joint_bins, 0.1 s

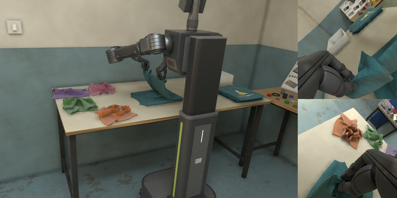R joints 56 25 -78 132 61 -80 7, 282 31 185, 0 -18 -98, -3 98 -18, 2, tips 12 27 105, 17 42 105, 4 43 105, -11 39 102, -24 40 92. L joints 65 36 -74 87 106 -55 -52, 521 43 185, 0 -18 -98, -3 98 -18, 3, tips 13 -28 105, 19 -44 106, 5 -43 106, -11 -39 103, -24 -40 92. Torso joints 780. Base. Camera -1140 865 658, 83 -43 -36, -44 -90 6

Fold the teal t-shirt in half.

134 121 118 121 126 131 132 0 128 128 128 128 128 128 128 128 128 128 128 128 128 128 128 121 131 132 125 134 129 117 0 128 128 128 128 128 128 128 128 128 128 128 128 128 128 128 128 128 128 128
